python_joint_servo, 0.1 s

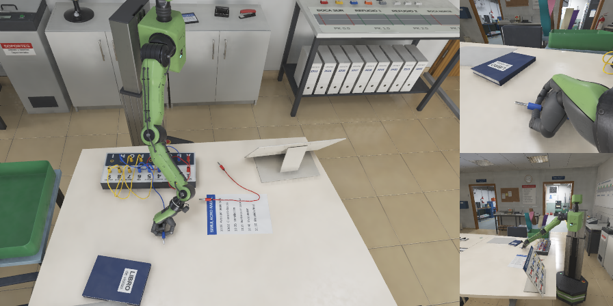R joints 9 46 44 -75 155, 277 -721 3, 19 -51 -84, -94 -34 -1, 2, tips 18 34 106, 19 58 108, 6 43 65, -10 41 58. Torso joints 714. Base. Camera 598 -1282 1358, -9 63 -77, 97 24 8
arm.servo_j([0.162, 0.797, 0.761, -1.307, 2.702])
arm.gripper.move(0.002)
arm.move_thumb(0.018, 0.034, 0.106)
arm.move_index(0.019, 0.058, 0.108)
arm.move_middle(0.006, 0.043, 0.065)
arm.move_ring(-0.010, 0.041, 0.058)
torso.move(0.714)
base.move(0.000, 0.000, 0.000)

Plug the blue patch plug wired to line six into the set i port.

arm.servo_j([0.159, 0.798, 0.766, -1.310, 2.703])
arm.gripper.move(0.000)
arm.move_thumb(0.018, 0.036, 0.105)
arm.move_index(0.019, 0.055, 0.106)
arm.move_middle(0.006, 0.044, 0.064)
arm.move_ring(-0.010, 0.043, 0.057)
torso.move(0.739)
